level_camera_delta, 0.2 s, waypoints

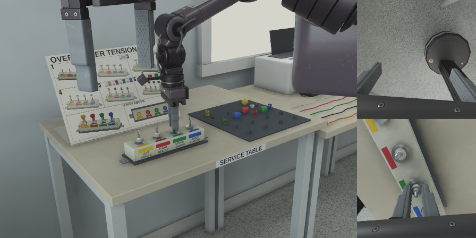R -26 383 1009, 0 100 0, -28 0 96, 16. L -72 87 421, 0 100 0, 44 0 90, 110. Base. Camera 1308, -1 34 94, 100 3 0

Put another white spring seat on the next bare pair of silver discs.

R500506500500500500484 L500500500500500500500 B500500500
